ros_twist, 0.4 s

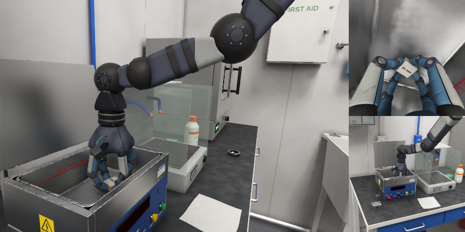R 384 224 111, 0 0 -100, 99 -12 0, 29, tips 0 -21 146, 20 0 147, 0 25 146, -25 0 146. Base. Camera -4 494 382, 60 -78 -21, -78 -62 5

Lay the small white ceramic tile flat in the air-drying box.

twist: {linear: {x: 0.002, y: 0.000, z: 0.109}, angular: {x: 0.03, y: -0.03, z: 0.00}}
gripper: {position: 0.015}
thumb: {thumb_x: 0.000, thumb_y: 0.000, thumb_z: 0.000}
index: {index_x: 0.000, index_y: 0.000, index_z: 0.000}
middle: {middle_x: 0.000, middle_y: 0.000, middle_z: 0.000}
ring: {ring_x: 0.000, ring_y: 0.000, ring_z: 0.000}
cmd_vel: {linear: {x: 0.000, y: 0.000}, angular: {z: 0.000}}
